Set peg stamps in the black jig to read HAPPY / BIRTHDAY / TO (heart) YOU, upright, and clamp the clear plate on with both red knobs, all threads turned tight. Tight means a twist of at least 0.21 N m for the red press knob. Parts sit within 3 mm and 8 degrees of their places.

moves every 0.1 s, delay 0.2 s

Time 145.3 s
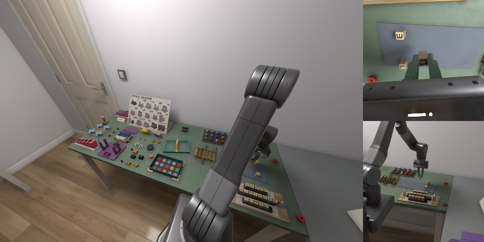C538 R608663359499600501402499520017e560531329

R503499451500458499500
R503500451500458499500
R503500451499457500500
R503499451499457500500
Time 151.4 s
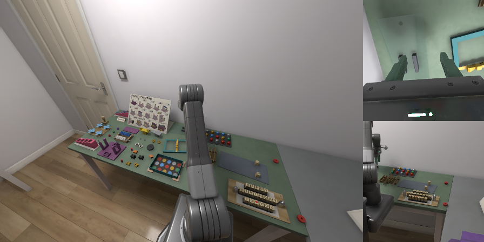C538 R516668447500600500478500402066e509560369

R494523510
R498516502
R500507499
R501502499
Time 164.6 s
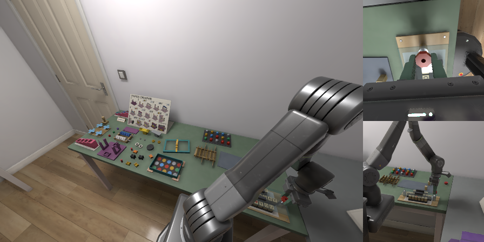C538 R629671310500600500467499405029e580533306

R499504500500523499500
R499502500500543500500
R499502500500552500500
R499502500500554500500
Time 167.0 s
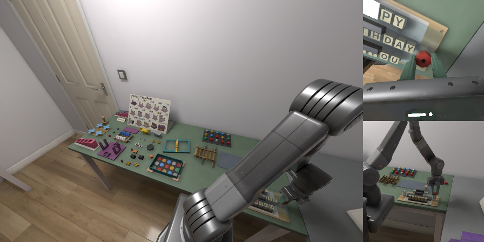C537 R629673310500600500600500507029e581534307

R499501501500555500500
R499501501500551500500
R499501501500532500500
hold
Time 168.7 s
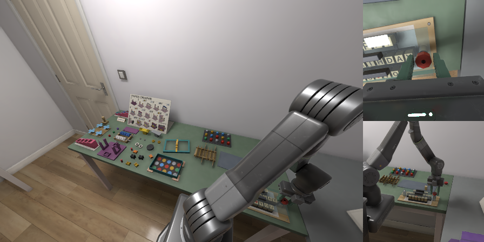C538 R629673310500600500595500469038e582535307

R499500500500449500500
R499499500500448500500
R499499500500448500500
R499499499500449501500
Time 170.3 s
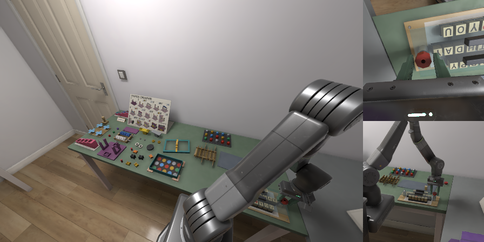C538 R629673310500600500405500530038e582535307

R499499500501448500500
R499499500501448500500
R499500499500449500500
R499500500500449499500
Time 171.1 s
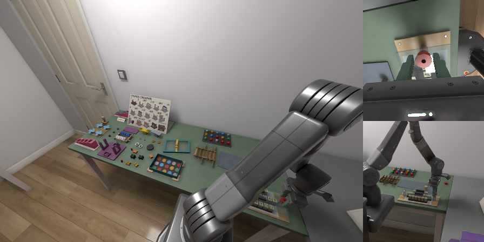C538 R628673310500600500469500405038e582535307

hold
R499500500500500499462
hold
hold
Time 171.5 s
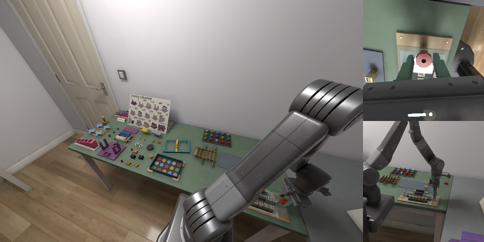C538 R628673310500600500486500401038e582535307

R500499499
R500499500
hold
R500499500500512500500
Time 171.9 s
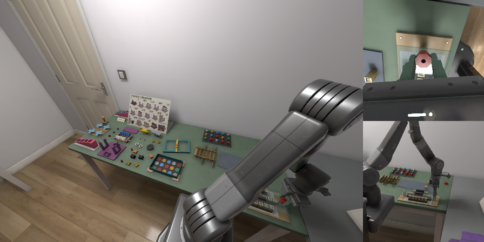C538 R628673310500600500486500401029e582535307

R500499500500533500500
R500499500500547500500
R500499500500552500500
R500499500500552500500
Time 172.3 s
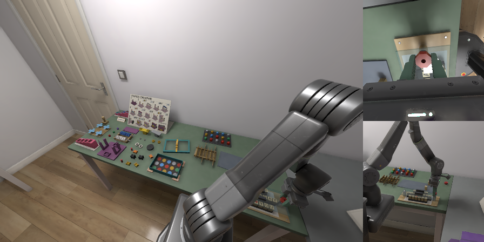C538 R628673310500600500456500410029e582535307

R499499500500552500500
R499499500500552500500
R499499499500552500500
R499499499500552500500
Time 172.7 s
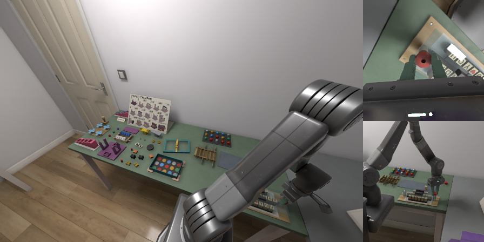C538 R629674310500600500405500468029e582535307

R499499499500552500500
R499499499500552500500
R498499499500552500500
R498499499500552500500
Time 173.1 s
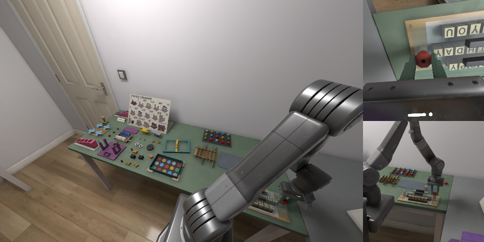C538 R629674310500600500411500545029e582535307

R498498500500552500500
R498498500500552500500
R498498500500551500500
R498498500500551500500
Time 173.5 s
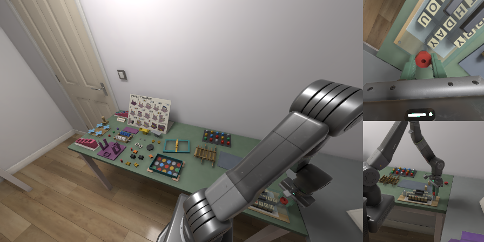C538 R629674310500600500469500595029e582535307

R498498500500552500500
R498498500500552500500
R498498500500552500500
R498498501500552500500
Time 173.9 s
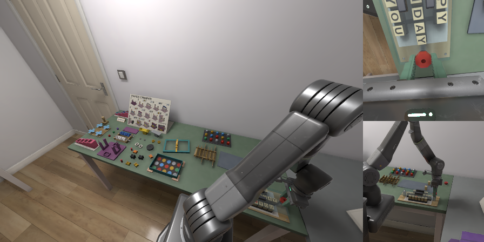C537 R629674310500600500545500589029e582535307

R498498501500551500500
R498498501500551500500
R498498501500552500500
R499498501500552500500
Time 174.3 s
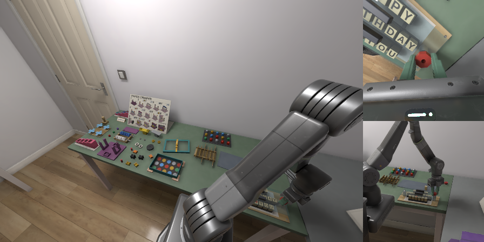C537 R628674310500600500595500532029e582535307

R499498501500552501500
R499498501500552500500
R499498501500551500500
R499498501500540500500
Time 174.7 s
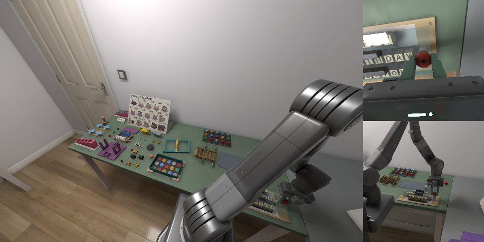C537 R628674309500600500589500455029e582535307

R499498501500519500500
hold
hold
R500498501500500500510
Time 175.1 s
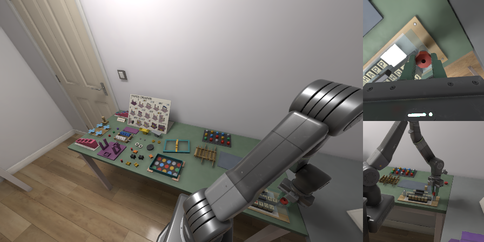C538 R628674309500600500560500420029e582535307

R500498501500500500509
hold
hold
R499499500500496500500
R499499500500478500500
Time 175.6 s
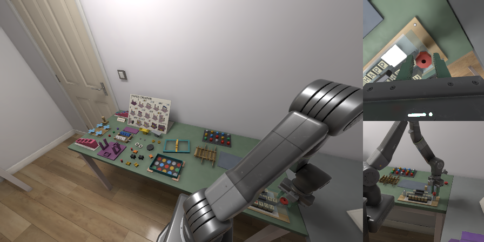C538 R629673310500600500560499420038e582535307

R499499500500458500500
R499499500500450500500
R499500499500449500500
R499500499500448500500
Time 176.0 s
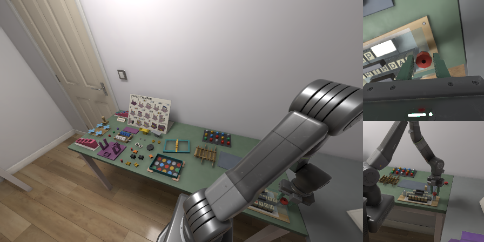C538 R629673310500600500588500452038e582535307

R499499500500448500500
R499499500500449500500
R499499500500449500500
R499499500500448500500
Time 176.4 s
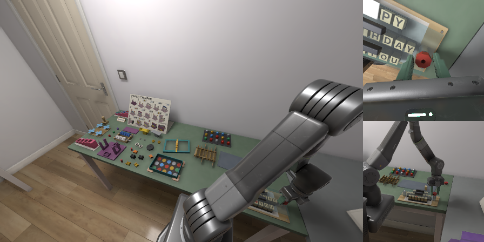C538 R629673310500600500596500527038e582535307

R499499500500448500500
R499500500500448500500
R499500500500449500500
R499499499500449500500
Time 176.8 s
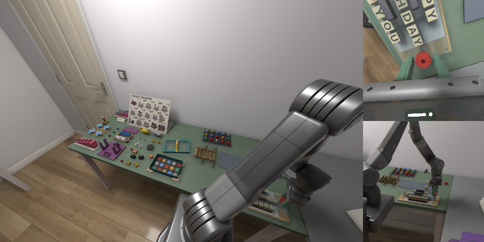C538 R629673310500600500548500587038e582535307

R499499499500448500500
R499499500500448500500
R499499500500449500500
R499499500500449500500
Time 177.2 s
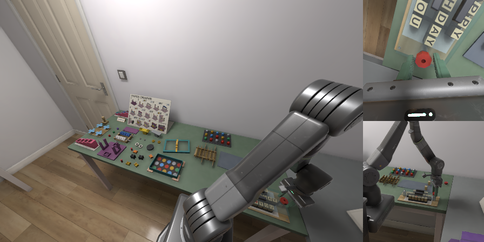C538 R629673310500600500472500596038e582535307

R499500500500448500500
R499500500500448500500
R499499499500448499500
R498499499500448499500
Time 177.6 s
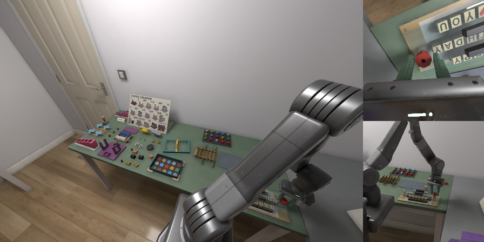C538 R629673310499600500413499549038e582535307

R498499500500449500500
R499499500500449500500
R500500500500448500500
R499500500500448500500
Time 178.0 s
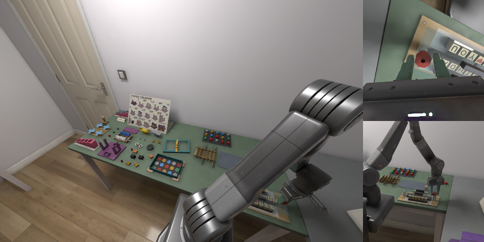C538 R628673310500600500404500473038e582535307

R499499500500449500500
R499499500500449499500
R499499500500452499500
R499499500500470500500
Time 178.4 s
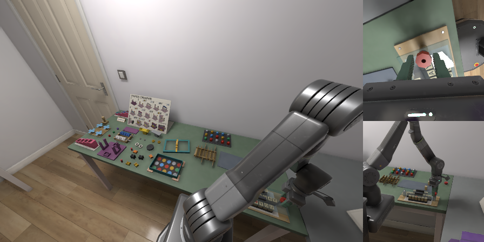C538 R629673310500600500451500413038e582535307

R499499500500489500500
hold
R499500499500500500462
hold
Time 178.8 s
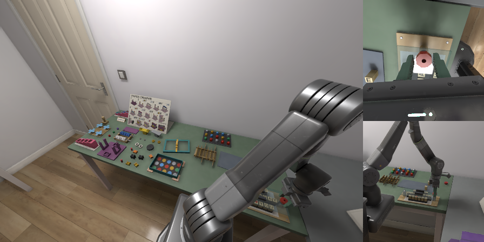C538 R628673310500600500486500401038e582535307

R499499500
hold
hold
hold
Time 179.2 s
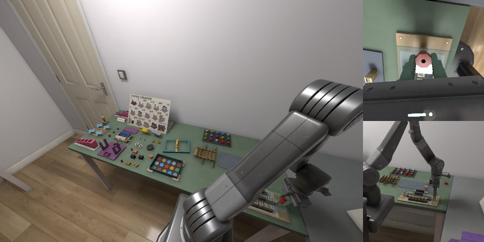C538 R628673310500600500486500401029e582535307

R499499500500504500500
R499499500500522500500
R499499500500541500500
R499499500500550500500
R499499500500552500500
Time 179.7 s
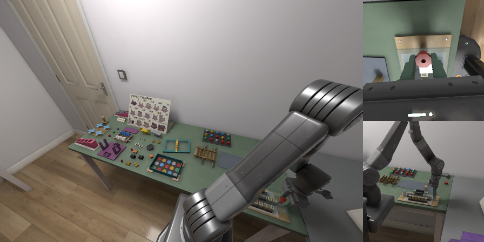C538 R628673310500600500464500407029e582535307

R499499500500552500500
R499499500500552500500
R499499500500552500500
R499499500500551500500
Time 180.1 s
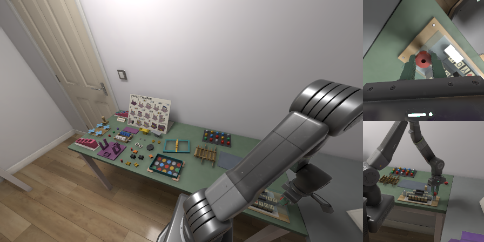C538 R629674310500600500409500459029e582535307

R499499500500551500500
R499499500500552500500
R499499500500552500500
R499499500500552500500
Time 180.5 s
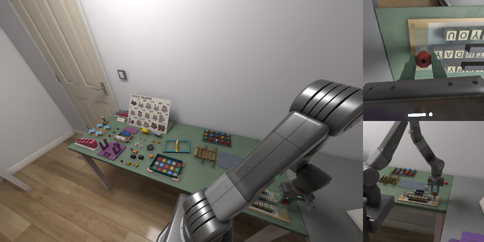C538 R629674310500600500407500536029e582535307

R499498500500552500500
R499498500500552500500
R499498500500551500500
R499498500500551500500
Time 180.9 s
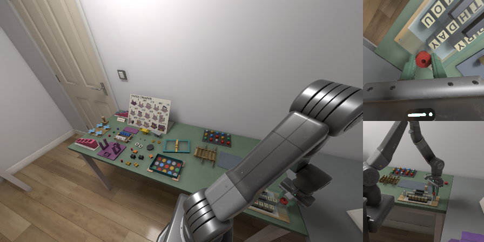C538 R629674310500600500459500591029e582535307

R498498500500552500500
R498498500500552500500
R499498500500552500500
R499498500500552500500
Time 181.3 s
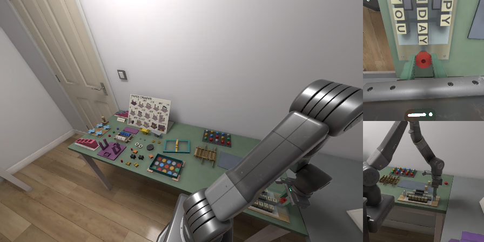C538 R628674310500600500536500593029e582535307

R499498500500552500500
R499498501500551500500
R499498501500551500500
R499498501500552500500
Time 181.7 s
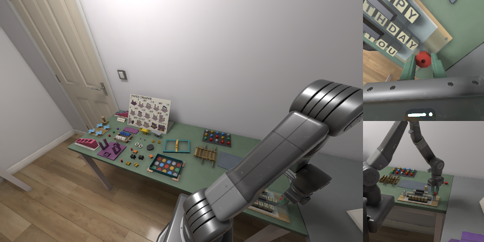C538 R629674310500600500591500541029e582535307

R499498501500552500500
R499498501500552500500
R499498501500552500500
R499498501501548500500
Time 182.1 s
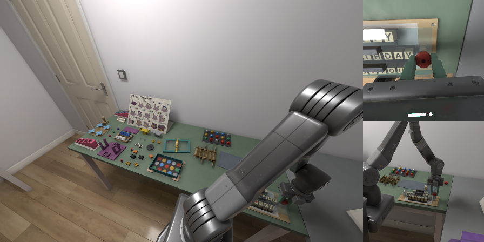C537 R628674310500600500593500464029e582535308

R499498500501529500500
R499498500501510500500
hold
hold
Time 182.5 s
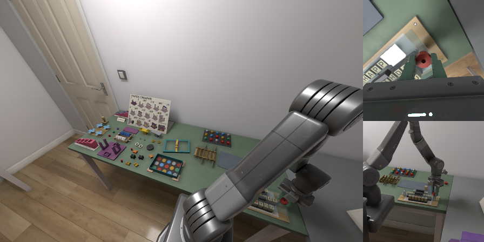C538 R628674309500600500560500420029e582535307

hold
hold
R499497501
hold
R499496500
hold
hold
R499496500500500500510
R499496500500500500509
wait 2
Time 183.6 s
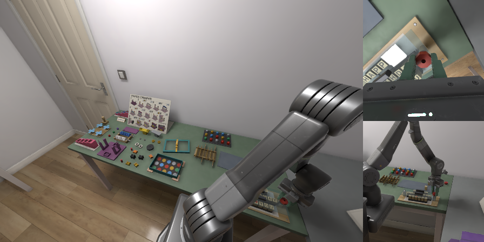C538 R628674309500600500560500420029e582535307

hold
hold
R499500500500489500500
R499500500500468500500
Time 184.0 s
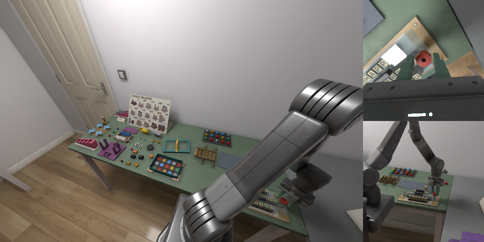C538 R629673310500600500560500420038e581534307

R499500500500453500500
R499500500500449500500
R498499500500448500500
R498499500500448500500
